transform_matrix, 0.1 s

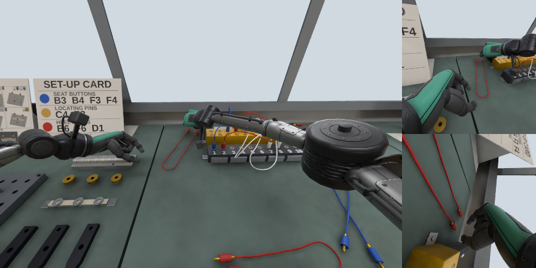R 787 -10 54, 69 -29 -67, 39 92 0, 17, tips 15 24 124, 15 69 125, 6 43 74, -10 40 66, -22 39 59. L 544 183 102, 0 -67 -74, -100 1 0, 17, tips 15 -25 124, 15 -70 125, 6 -43 74, -10 -40 66, -21 -39 59. Base. Camera 191 -4 430, 82 -4 -58, -4 -100 1
right matrix: -0.616 0.387 0.686 0.787 0.259 0.922 -0.287 -0.010 -0.744 0.000 -0.668 0.054; gripper: 0.017; thumb: 0.015 0.024 0.124; index: 0.015 0.069 0.125; middle: 0.006 0.043 0.074; ring: -0.010 0.040 0.066; little: -0.022 0.039 0.059
left matrix: -0.004 -1.000 -0.003 0.544 -0.744 0.006 -0.668 0.183 0.668 0.000 -0.744 0.102; gripper: 0.017; thumb: 0.015 -0.025 0.124; index: 0.015 -0.070 0.125; middle: 0.006 -0.043 0.074; ring: -0.010 -0.040 0.066; little: -0.021 -0.039 0.059
base: 0.000 0.000 0.000

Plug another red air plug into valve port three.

right matrix: -0.624 0.360 0.693 0.786 0.237 0.933 -0.272 -0.008 -0.744 -0.005 -0.668 0.033; ring: -0.010 0.041 0.066; little: -0.021 0.039 0.059
left matrix: -0.004 -1.000 -0.004 0.544 -0.744 0.006 -0.668 0.183 0.668 0.000 -0.744 0.102; index: 0.015 -0.069 0.125; middle: 0.006 -0.044 0.074; little: -0.021 -0.040 0.059
